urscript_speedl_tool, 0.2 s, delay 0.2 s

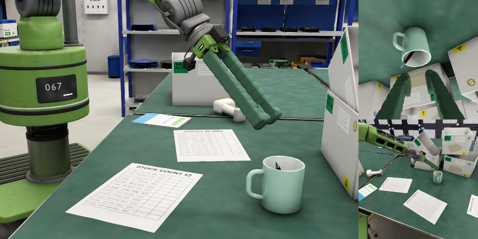R 184 222 810, 56 68 -47, 64 0 77, 32. Camera 418, 0 27 96, 100 0 0

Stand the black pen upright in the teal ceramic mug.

speedl(in_tool([0.000, 0.000, 0.000, 0.00, 0.00, 0.00]), a=5)
rq_move(165)
